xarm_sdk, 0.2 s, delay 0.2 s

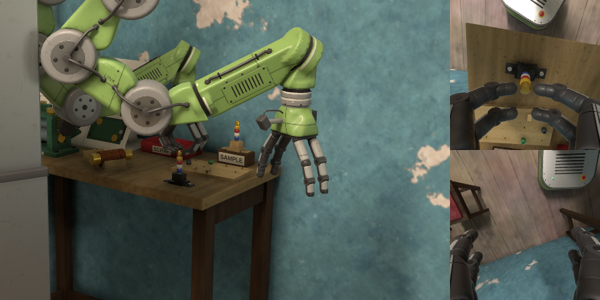R 347 -370 981, 0 0 -100, 0 100 0, 126, tips 18 -74 147, 18 74 147, -18 74 147, -18 -74 147. L 451 170 898, 1 -1 -100, -47 88 -1, 19, tips 18 17 130, 18 -17 131, -18 -17 130, -18 17 130. Base. Camera -628 -1428 1395, 59 77 -24, 80 -60 3
right.set_servo_cartesian([347.0, -370.1, 981.2, 180.0, -0.1, 180.0])
right.set_gripper_position(850)
right.move_thumb(18.4, -73.8, 146.7)
right.move_index(18.4, 73.7, 146.7)
right.move_middle(-18.4, 73.7, 146.7)
right.move_ring(-18.4, -73.7, 146.7)
left.set_servo_cartesian([450.9, 170.1, 898.4, -179.3, 0.0, -151.9])
left.set_gripper_position(128)
left.move_thumb(18.4, 17.5, 130.2)
left.move_index(18.4, -17.5, 130.6)
left.move_middle(-18.4, -17.0, 130.2)
left.move_ring(-18.4, 16.6, 130.2)
base.move(0.0, 0.0, 0.0)

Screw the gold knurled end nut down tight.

right.set_servo_cartesian([347.1, -370.2, 981.2, 180.0, 0.0, 180.0])
left.set_servo_cartesian([437.8, 179.6, 899.4, -179.5, 0.0, -97.4])
left.set_gripper_position(130)
left.move_thumb(18.4, 17.8, 130.2)
left.move_index(18.4, -17.8, 130.6)
left.move_middle(-18.4, -16.6, 130.1)
left.move_ring(-18.4, 16.7, 130.1)
base.move(0.1, -0.1, 0.0)
